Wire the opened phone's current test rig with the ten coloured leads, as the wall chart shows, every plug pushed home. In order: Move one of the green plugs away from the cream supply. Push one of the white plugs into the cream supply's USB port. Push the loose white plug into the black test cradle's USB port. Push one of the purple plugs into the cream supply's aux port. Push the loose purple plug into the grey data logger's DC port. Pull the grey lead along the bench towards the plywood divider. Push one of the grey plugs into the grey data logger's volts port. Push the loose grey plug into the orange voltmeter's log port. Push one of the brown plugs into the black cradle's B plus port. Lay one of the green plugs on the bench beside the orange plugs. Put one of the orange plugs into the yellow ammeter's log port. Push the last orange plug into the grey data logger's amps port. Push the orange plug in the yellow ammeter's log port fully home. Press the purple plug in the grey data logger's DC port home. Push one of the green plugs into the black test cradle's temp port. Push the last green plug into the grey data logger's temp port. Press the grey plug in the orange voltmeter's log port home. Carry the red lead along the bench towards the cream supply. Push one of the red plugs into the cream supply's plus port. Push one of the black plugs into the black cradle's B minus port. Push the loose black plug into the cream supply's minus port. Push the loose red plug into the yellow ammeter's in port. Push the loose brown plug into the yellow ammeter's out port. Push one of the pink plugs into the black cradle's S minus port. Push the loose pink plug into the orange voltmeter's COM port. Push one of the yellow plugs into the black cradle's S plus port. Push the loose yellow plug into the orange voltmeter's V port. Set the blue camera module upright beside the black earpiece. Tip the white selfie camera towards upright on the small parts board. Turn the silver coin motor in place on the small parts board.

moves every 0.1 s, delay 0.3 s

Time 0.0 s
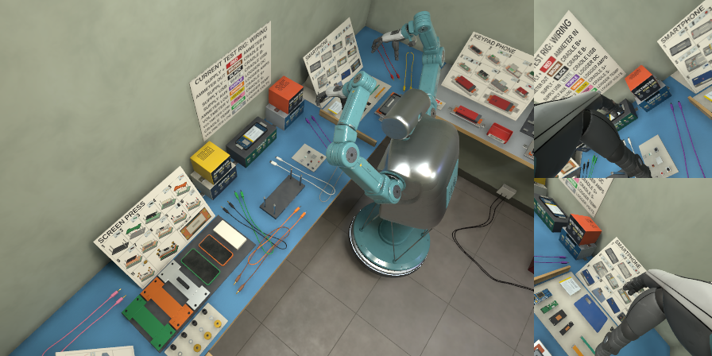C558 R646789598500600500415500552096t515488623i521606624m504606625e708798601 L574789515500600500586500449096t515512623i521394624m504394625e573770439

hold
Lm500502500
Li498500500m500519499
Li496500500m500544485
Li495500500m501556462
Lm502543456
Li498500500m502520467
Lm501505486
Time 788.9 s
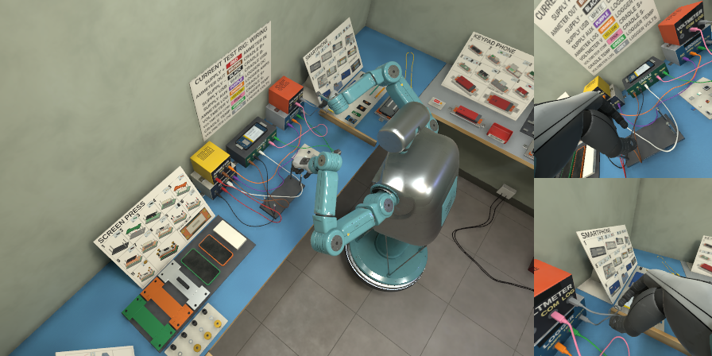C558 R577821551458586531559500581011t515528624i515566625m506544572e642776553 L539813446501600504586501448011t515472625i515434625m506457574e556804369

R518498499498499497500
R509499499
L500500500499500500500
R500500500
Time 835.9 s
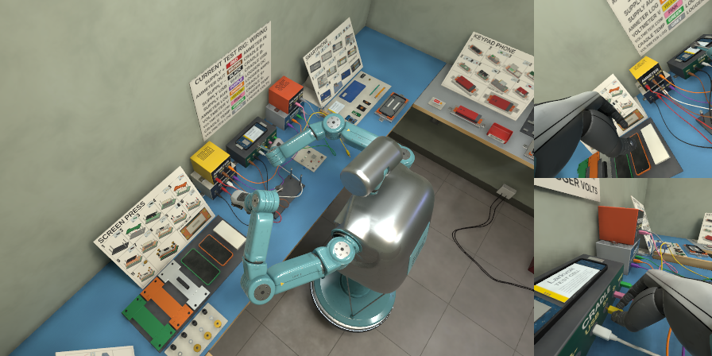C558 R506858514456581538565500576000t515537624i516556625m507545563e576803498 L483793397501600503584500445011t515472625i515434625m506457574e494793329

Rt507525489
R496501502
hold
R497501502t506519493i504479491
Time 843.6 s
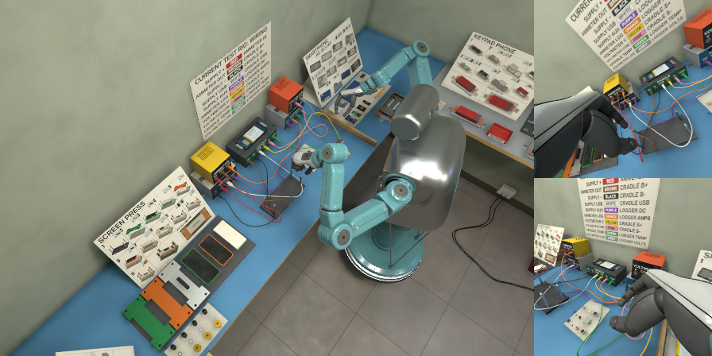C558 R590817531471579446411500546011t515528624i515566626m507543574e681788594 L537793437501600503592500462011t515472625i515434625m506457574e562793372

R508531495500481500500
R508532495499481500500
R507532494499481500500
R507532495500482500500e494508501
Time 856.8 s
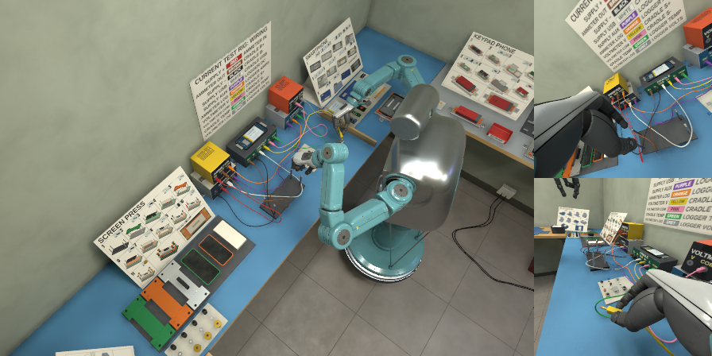C558 R590840526500583444400500500001t516535624i516556626m506545563e673807596 L537793437501600503592500462011t515472625i515434625m506457574e562793372

R485487511500523500500
R485487511500527500500t502510497i502490496
R485487512500531500500t502512497i502488496
R485487511500533500500t502513496i502487495
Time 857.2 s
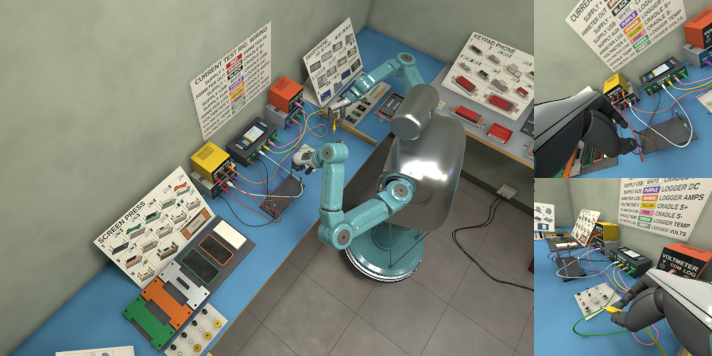C558 R583834531487584447403500524001t516535624i516556626m506545563e670804596 L537793438501600503592500462011t515472625i515434625m506457574e562793372

R485489510501534500500t502515495i503485494e464487491
R486490509501533500500t502517494i503483493
R488491508500531500500t502518493i503481492
R490493507500526500500
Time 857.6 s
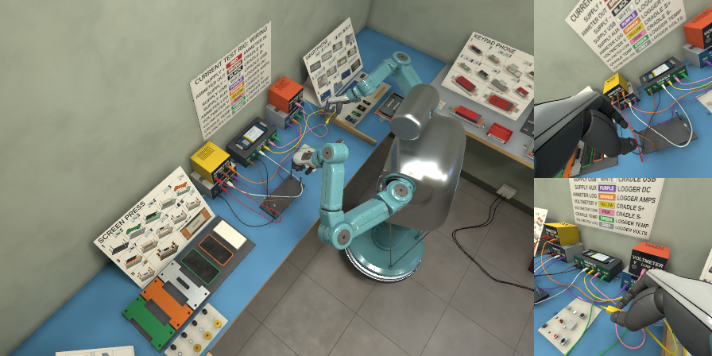C558 R575828536463584460427500568000t516536624i516556626m506545563e659801593 L537793438501600503592500462011t515472625i515434625m506457574e562793372

R492495505501520499500
R496498502501512499500t502515495i503484494
R499500500t501510497i502490496
Rt501508498i502492497
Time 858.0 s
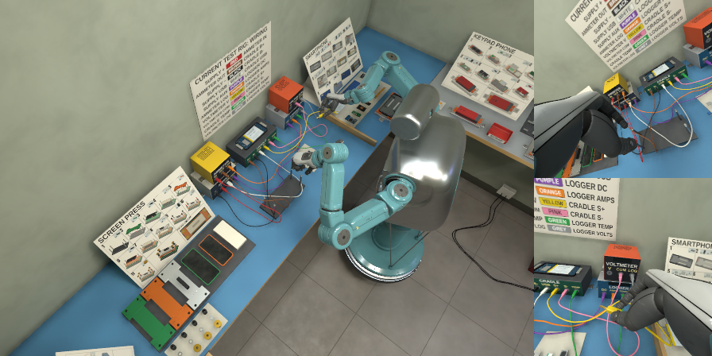C558 R570824540450584477458500591000t516536624i516556626m507545563e645797588 L537794438501600503592500462011t515472625i515434625m506457574e562793372

Ri501491497
R500500500500500500500
R498501501500504500500
R495501501500508500500
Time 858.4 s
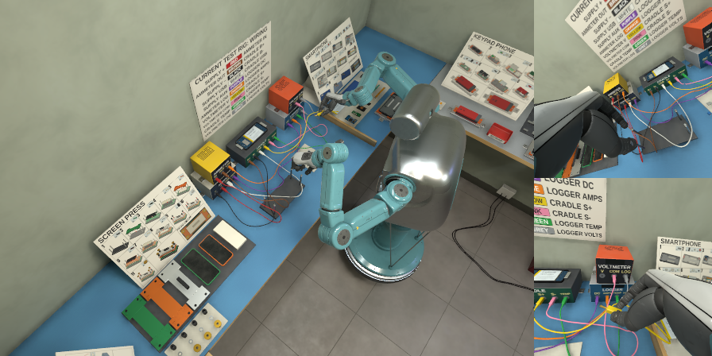C558 R570824540450584479462500592000t516535624i517556626m506545563e643796587 L537793438501600503592500462011t515472625i515434625m506457574e562793372

R492502501500515501500e482488488
R489503502499521502500e477480482
R485504503500525502500e473475476
R483505504500528502500t501510497i502490497e471473470
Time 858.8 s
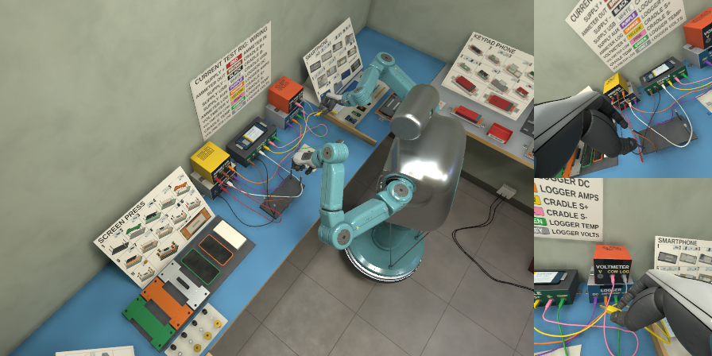C558 R569825541448584483469500595001t516535625i516556626m507545563e639794584 L537793438501600503592500462011t515472625i515434625m506457574e562793372

R482504504501529503500t501512496i502488496e471475466
R482504504501528502500t501513496i502486495e472481464
R483504504500524502500t501515495i502484494e477487468
R484504504500521502500t501517494i503483493e481491471
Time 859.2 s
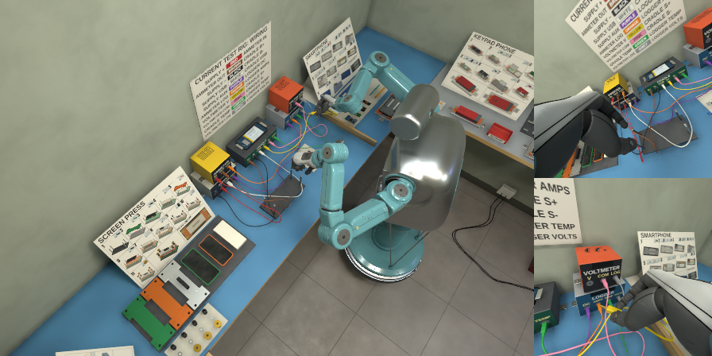C558 R562826543442582504507500600000t516535625i516556626m507545563e627784572 L537793438501600503592500462011t515472625i515434625m506457574e562793372

R486504504501516501500t502518493i504481492e485493475
R487505503501513501500e488493477
R487506503500511501500t501516494i501484493e490494479
R486505503500511501500t503509497i494489495e489499479
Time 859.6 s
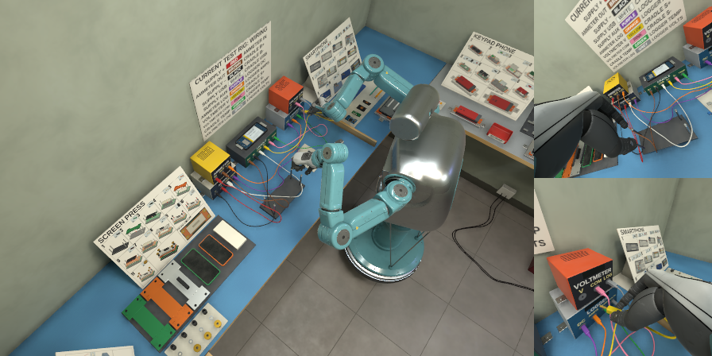C558 R554828546446580526542500591000t516536624i518556626m506545563e619779560 L537793438501600503592500462011t515472625i515434625m506457574e562793372

R486505503500510500500t506507498i493490496e490504482
R487506504500509500500t507510497i499488495e488508482
R488506503501507500500t505510498i500491497
R491504502501506501500t502509498i501492498
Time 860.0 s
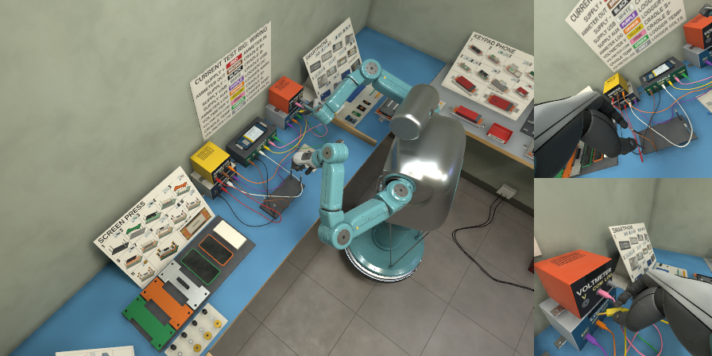C558 R549830548449579533555500584000t514536624i518556626m506545563e614779551 L537793437501600503592500462011t515472625i515434625m506457574e562793372

R494503502500504501500t501511497i502490497
R495502502500503500500t500508497i502491497
R497501501500501500500
hold
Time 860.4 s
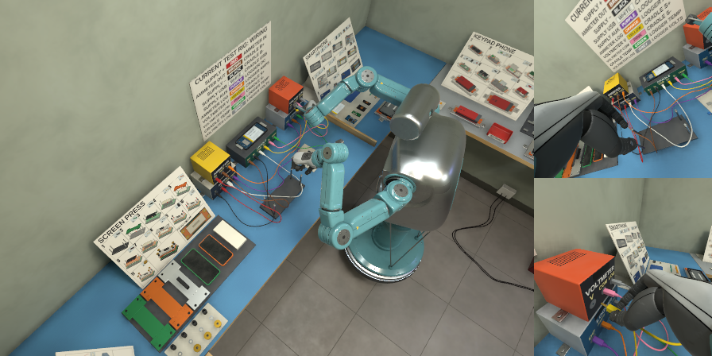C558 R545832549453579539564500577000t519536625i516557626m507545563e611782546 L537793437501600503592500462011t515472625i515434625m506457574e562793372

Rt499509498
hold
hold
hold
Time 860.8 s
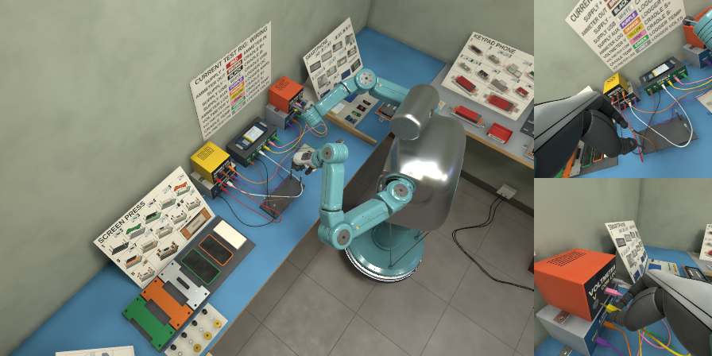C558 R544833549453579540565500576001t519535624i517556626m507545563e610783545 L537793437501600503592500462011t515472625i515434625m506457574e562793372

hold
R500500501499499498500
R499500502497497496500
R499500503496496496500
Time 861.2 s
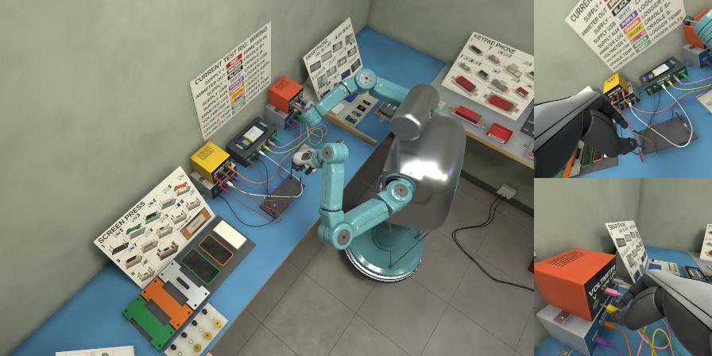C558 R544833549453579540565500576001t517535625i517557626m507545563e610783545 L537793437501600503592500462011t515472625i515434625m506457574e562793372

R499500503496496496500
hold
R499499501499499499500
R500500500
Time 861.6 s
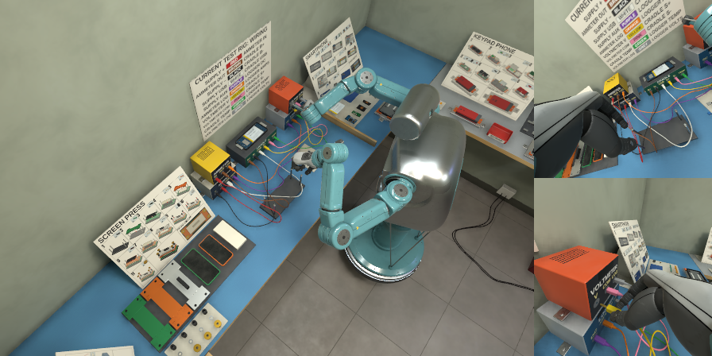C558 R544833550456583534561500579001t517535625i517557626m507545563e611782547 L537793438501600503592500462011t515472625i515434625m506457574e562793372

R500500500
hold
hold
L497502505503501499500e502501496
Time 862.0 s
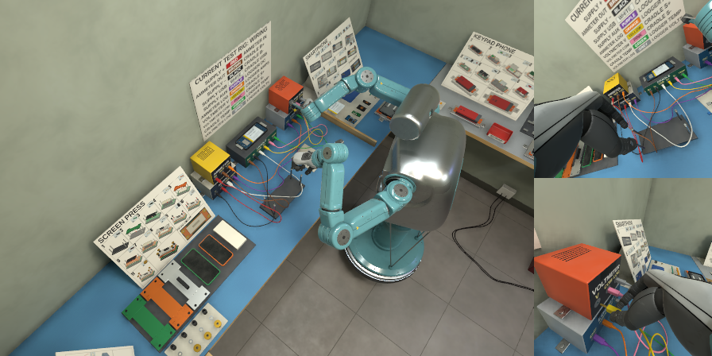C558 R544833550456584532560500580001t517535625i517557626m507545563e611782547 L537793438501600503592500462011t515472625i515434625m506457574e562793372

L494505511506502497500e503499496
L489510518510503495500
L485513526515505494500
L482517532518506492500
L480519536520506490500
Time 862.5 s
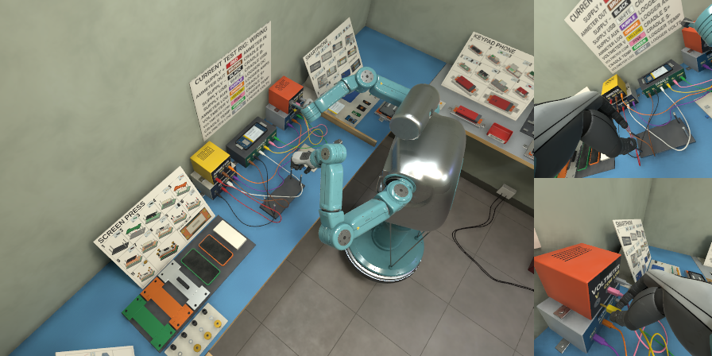C558 R544833550456584532560500580001t517535625i517557626m507545563e611782547 L535796442505599511591500459011t515472625i515434625m506457574e562794371

L479521538520506490500
L480522537520506490500
L483521535518506490500
L486521533517505490500
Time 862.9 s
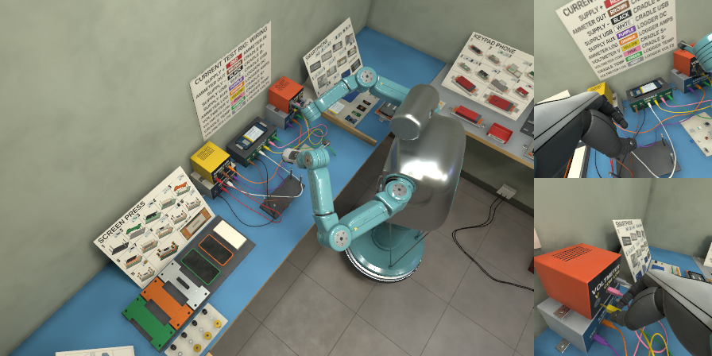C558 R544833550456584532560500580001t517535625i517557626m507545563e611782547 L529802456518593533588499452011t515472625i515434625m506457574e560802373

L488523534516504490500
L489526535516504490500
L490528536515504490500
L491529535515503490500
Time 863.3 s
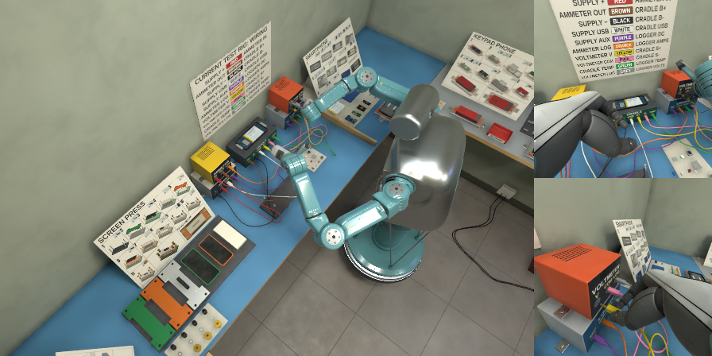C558 R544833550456584532560500580001t517535625i517557626m507545563e611782547 L523810471535578552583499445011t515472625i515434625m506457574e558811379

L492526533514502491500
L493523528511502492500
L495517521508502494500
L497512514506501496500
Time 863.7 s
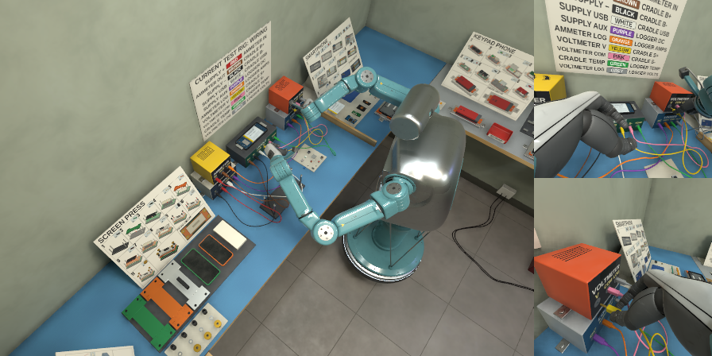C558 R544833550456584532560500580001t517535625i517557626m507545563e611782547 L519821487549559565580500440011t515472625i515434625m506457574e556822388

L499505507
hold
L500500500
hold
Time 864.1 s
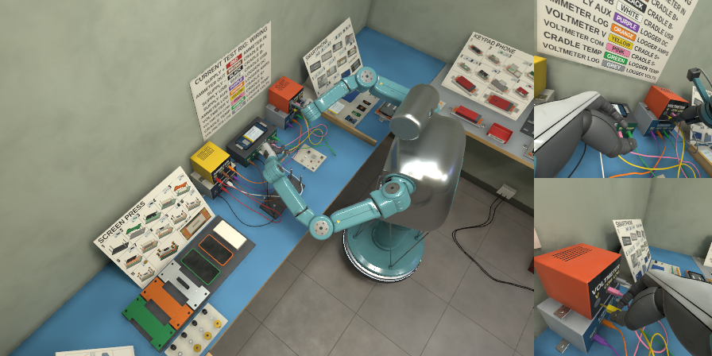C558 R544833550456584532560500580001t517535625i517557626m507545563e611782547 L518828495555547569578500438011t515472625i515434625m506457574e556828394

hold
R499500501
R498499501
R498500502
R497500502
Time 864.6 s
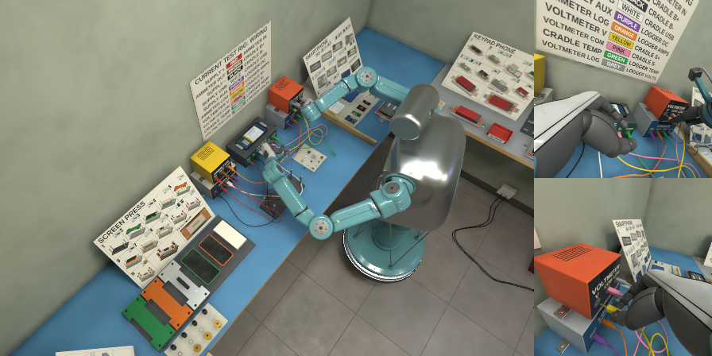C558 R543833550456584532560500580001t517535625i517557626m507545563e611782547 L518828495554547569579500438011t515472625i515434625m506457574e556828394

R497500503
R498500502
R498500502
R498500502
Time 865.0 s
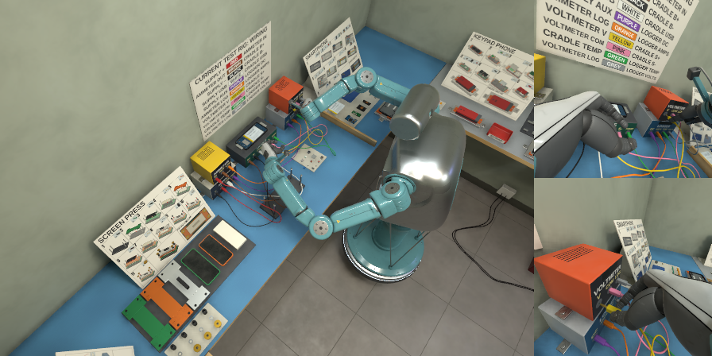C558 R542833551456584532560500580001t517535625i517557626m507545563e611783546 L518828495554547569579500438011t515472625i515434625m506457574e556828394

hold
hold
R499501500503503504500
R499502499506506507500
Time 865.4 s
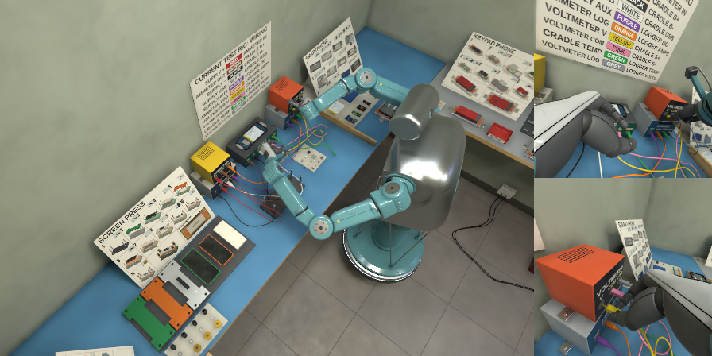C558 R542833552456584532560500580001t517535625i517557626m507545563e611783546 L518828495554547569579500438011t515472625i515434625m506457574e556828394

R498502499505505505500t501510497i501490497e496510496
R497501501t501512496i501488496
R497500503t502514495i502487495e499508502
R497500503t502515494i502485494e499507502
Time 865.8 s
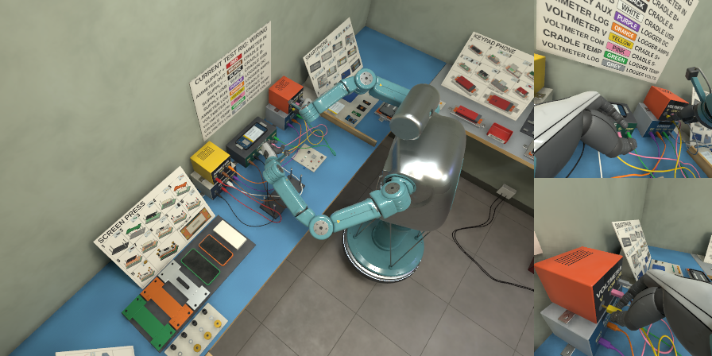C558 R542833552453579539564500577000t516535625i517557626m507545563e609785545 L518828495554547569579500438011t515472625i515434625m506457574e556828394

Rt503517494i503483493
Rt503518493i503481492
hold
hold
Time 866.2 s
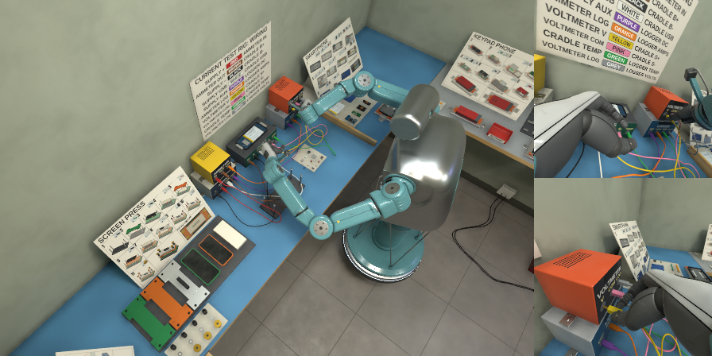C558 R541833552453579540565500576000t515536624i516557626m507545563e609787545 L518827495554547569579500438011t515472625i515434625m506457574e556828394

hold
R497500502t504524490i505475489
R495500503t504526489i505474488
R493501504i505473487e499508499
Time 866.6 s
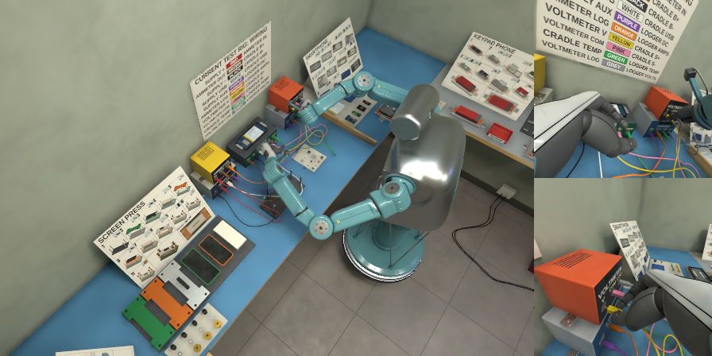C558 R541833552453579540565500576000t516536624i516556626m507545563e609787545 L518828495554547569579500438011t515472625i515434625m506457574e556828394

R493501505e497510499
R492501506e498508499
R491502506e498506498
R492502506e499504498
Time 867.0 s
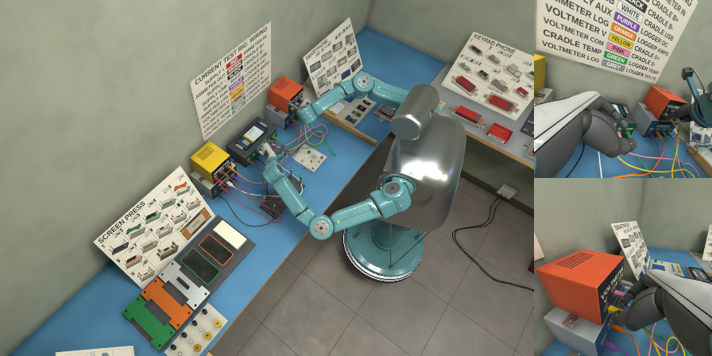C558 R540833553454579540565500576000t515537624i516557626m507545563e608789545 L518827495554547569579500438011t515472625i515434625m506457574e556828394

hold
hold
Rt507525489
hold
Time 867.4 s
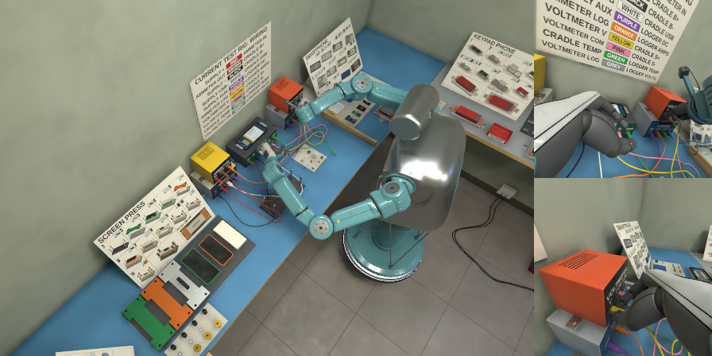C558 R538833554454579540565500576000t514537624i517557626m507545563e608791544 L518827495554547569579500438011t515472625i515434625m506457574e556828394

hold
R501500500t503513496i502486495
R505500499t499500500i500499500
R505500499t499499500i500501500
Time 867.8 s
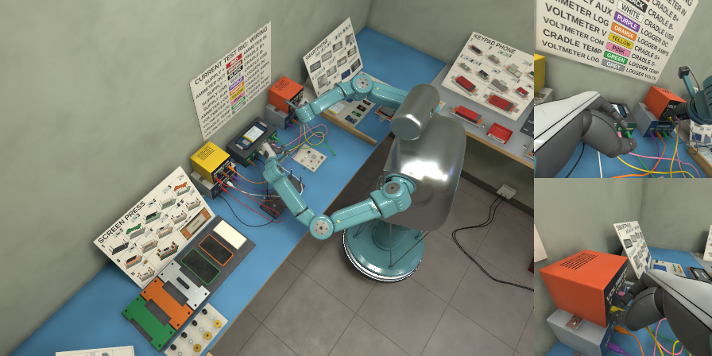C558 R538833554454579540565500576000t515537624i517557626m507545563e608791544 L518827495554547569579500438011t515472625i515434625m506457574e556828394

R504499498t499499500i500502500e502495502
R506493495t499499499i500502499e503487500
R509486491499498499500t499499499i499503499e505479501
R514482483498494496500t500493499i499507499m500499504e508473502
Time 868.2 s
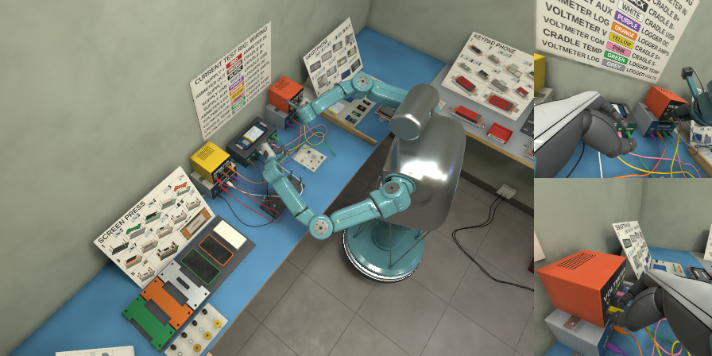C558 R539833554453579540565500576003t516534625i517558626m507545563e609790546 L518828495554547569579500438011t515472625i515434625m506457574e556828394

R517483477496489494500t500494500i499507500e511468503
R516488475495486492500i499505500m500499508e512468501
R514492476494485490500t500499501m500500505e511475500
R512494479495486491500m500500504
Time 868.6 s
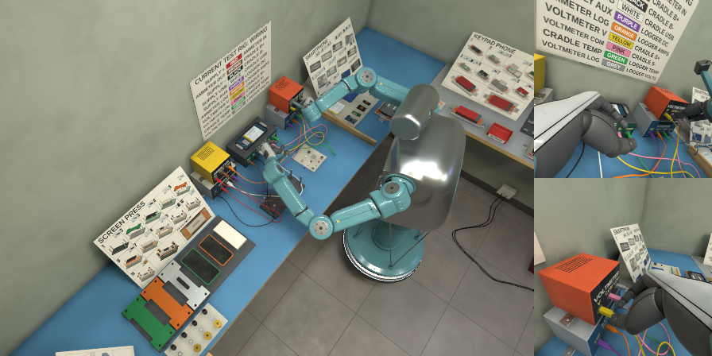C558 R545826546454583532555499583011t515529624i516565625m507544566e612779547 L517828495554547569579500438011t515472625i515434625m506457574e555828394

R509498483495488492500i500499500m500500502
R504497490497493496500m500500502
Rm500500502
Rm500500502
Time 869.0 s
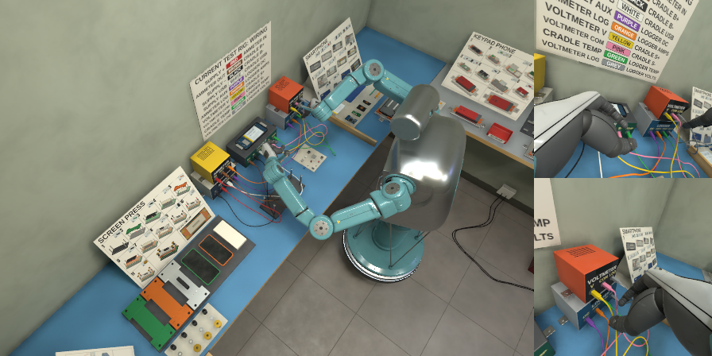C558 R550824538459589519540499592012t515528625i515566625m507544571e616771548 L517828495554547569579500438011t515472625i515434625m506457574e555828394

Rm500500502
L500500500
R501500500
R499500503501502501500
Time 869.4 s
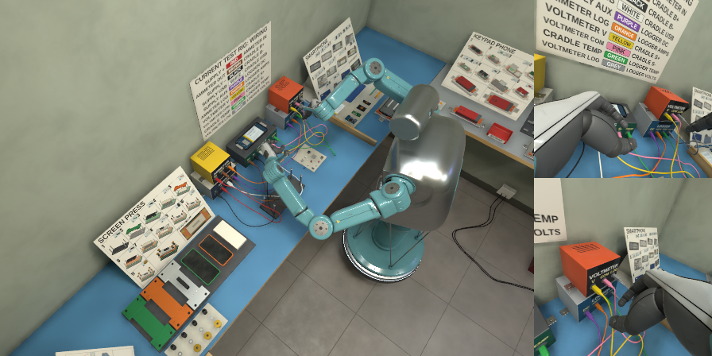C558 R550824537459590517538500592011t515528625i515565625m507543574e616771548 L518828495554547569579500438011t515472625i515434625m506457574e555828394

R497500508502505503500
R495501512503509505500
R493501516503512506500
R491502518504514507500
R489503519505514508500
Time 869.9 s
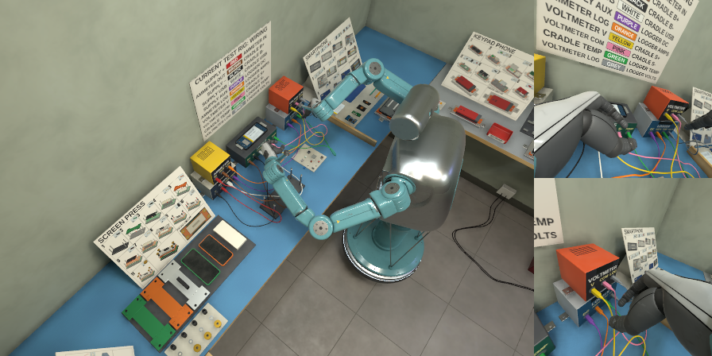C558 R549824540457588522545499590011t515528625i515565625m507544574e615772547 L518827495554547569579500438011t515472625i515434625m506457574e555828394

R488504518505512507500
R489505514504509506500e492517496
R492504509503505504500e495515500
R497503504
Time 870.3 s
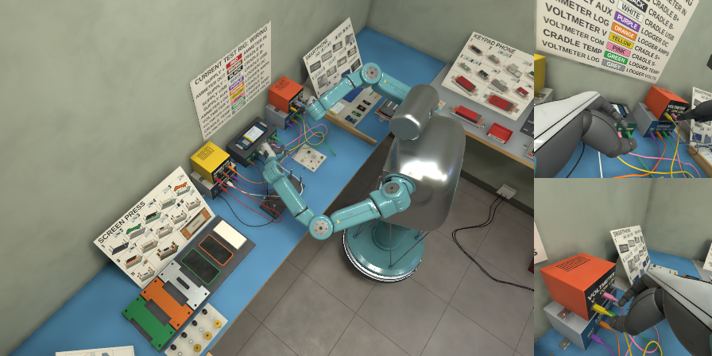C558 R545825548454581536561500579011t515528625i515565625m507544574e612776544 L518828495554547569579500438011t515472625i515434625m506457574e555828394

hold
R500500500500500500500
hold
hold
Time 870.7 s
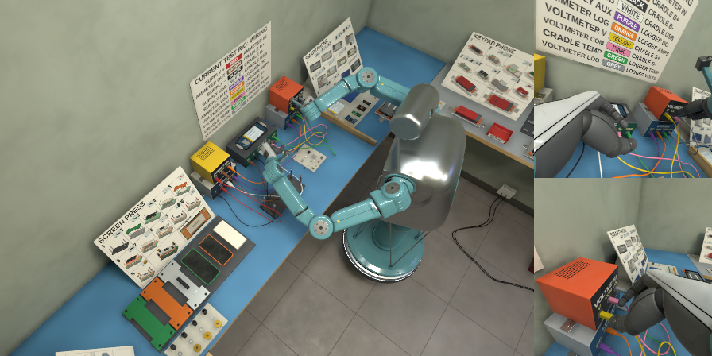C558 R543826551453579540565500576011t515528625i515565625m507544574e611780544 L518828495554547569579500438011t515472625i515434625m506457574e556828394

R501500499
R503500498
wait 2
R498503501
R496506503e497509501
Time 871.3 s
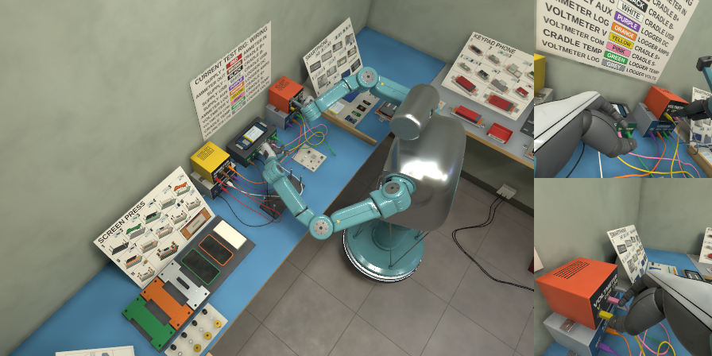C558 R543826550453579540565500576011t515528625i515565625m507544574e611779544 L518828495554547569579500438011t515472625i515434625m506457574e556828394

R495509504e497512502
R494511505e497513502
R494510505e497511500
R494510504e497512500
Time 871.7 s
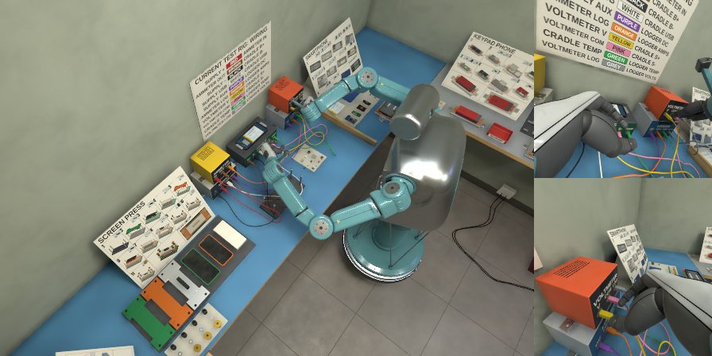C558 R542828551453579540565500576011t515528625i515565625m507544574e610782545 L518828495554547569579500438011t515472625i515434625m506457574e556828394

R495509504e497511500
R496509504e498510501
Re499506501
hold
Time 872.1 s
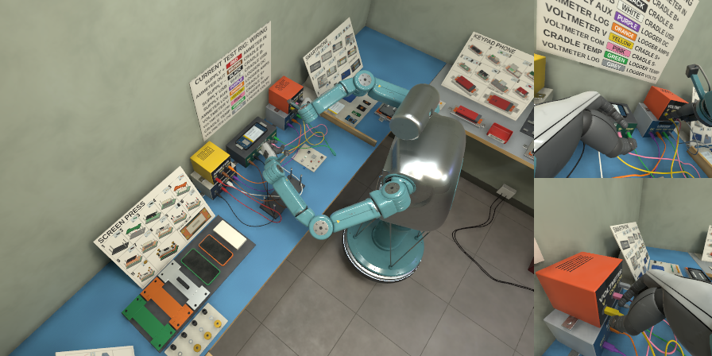C558 R540832553453579540565500576011t515528625i515565625m507544574e609787545 L518827495554547569579500438011t515472625i515434625m506457574e556828394

hold
hold
Rt500504500i500498500
Rt500506500i500496500
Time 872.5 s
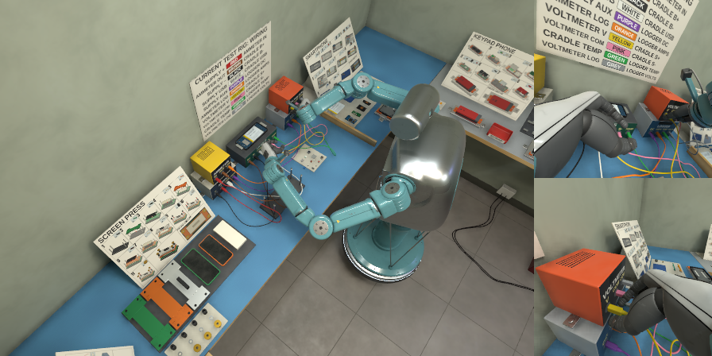C558 R539834554453579540565500576011t515528625i515565625m507544574e609789545 L518827495554547569579500438011t515472625i515434625m506457574e556828394

R500500500t500506500i500496500
Rt500506500i500495500
Rt500505500i500495500
Rt500505500i501495500
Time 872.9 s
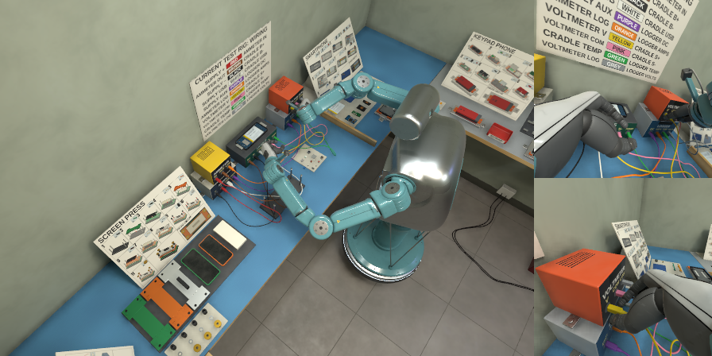C558 R539834554453579540565500576004t515534625i516562625m507544574e609789545 L518828495554547569579500438011t515472625i515434625m506457574e556828394

Rt500500499i501495500
Rt501507497i501494498
Rt501518494i502485494m500500498
Rt503527489i504477489m500500497
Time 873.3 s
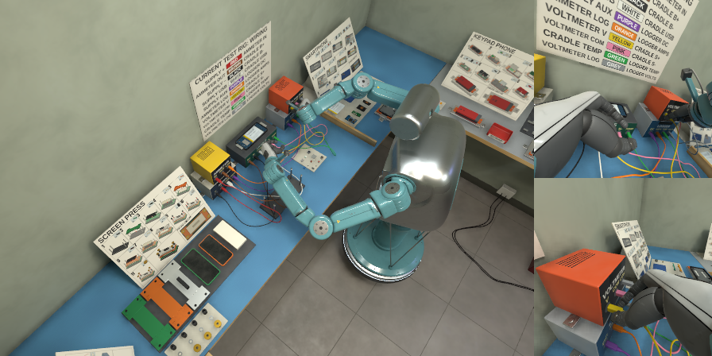C558 R539834554453579540565500576001t515535625i516559626m507544574e609789545 L518827495554547569579500438011t515472625i515434625m506457574e556828394

Rt503528488i505476488
R500500500t503528488i505475488m500500497
Rm500500497
Rm500500497
Rm500500497
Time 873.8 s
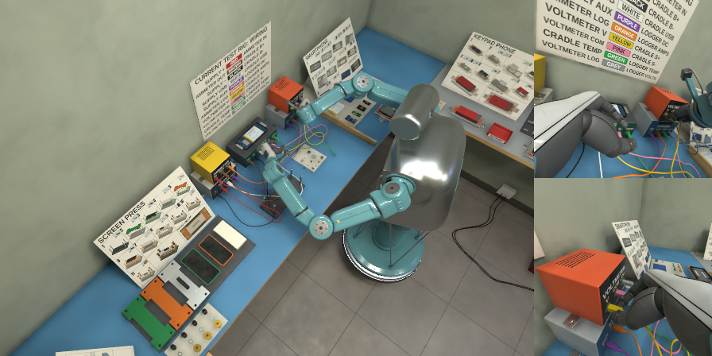C558 R539834554453579540565500576000t515537624i516557625m507544569e609789545 L518827495554547569579500438011t515472625i515434625m506457574e556828394

hold
Rm500500497
R498500501
R496500502m500500497
R495500502e498507498
R494500503e498509499
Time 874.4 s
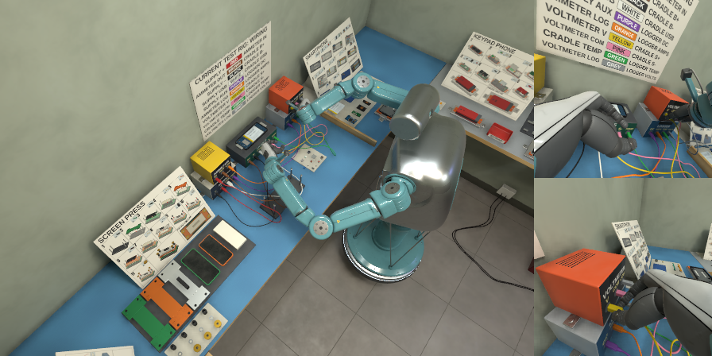C558 R539834554453579540565500576000t515538624i516557625m507544565e608789545 L518827495554547569579500438011t515472625i515434625m506457574e556828394

R493501505m500501498e497508498
R492501505e498507498
Re499505499
R494501504t507524489
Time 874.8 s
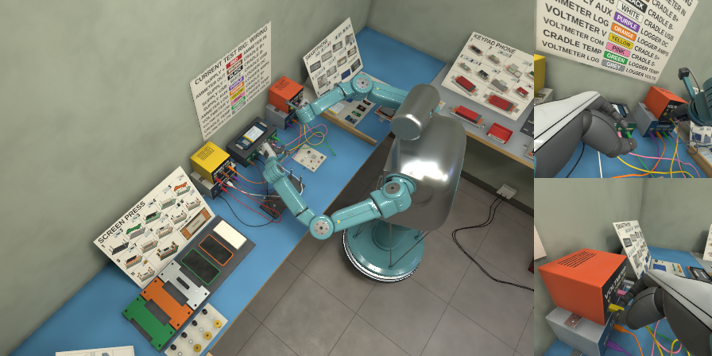C558 R538834554454579540565500576000t513539624i516558625m507544564e608792544 L518827495554547569579500438011t515472625i515434625m506457574e556828394

hold
hold
R500501502t504512496i502485495
R504501500t500499500i500499500e503494506
R504501500i500501500
